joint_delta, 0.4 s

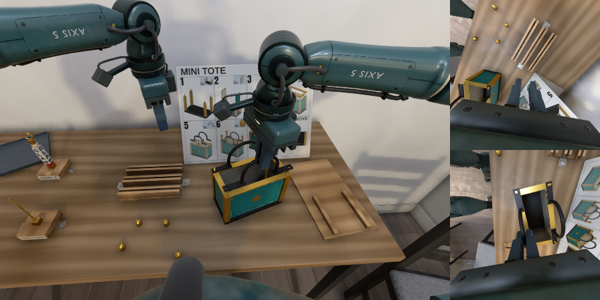R joints 96 41 -89 113 -84 92 -31, 405 -137 198, 0 1 -100, 97 24 0, 7. L joints 106 16 -105 71 -72 86 -24, 541 70 223, 0 0 -100, 97 24 0, 17. Torso joints 390. Base. Head -9 43. Camera 111 -13 522, 72 -11 -69, -15 -99 0

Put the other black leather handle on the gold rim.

R492498493501488496497493 B500500500 E500500
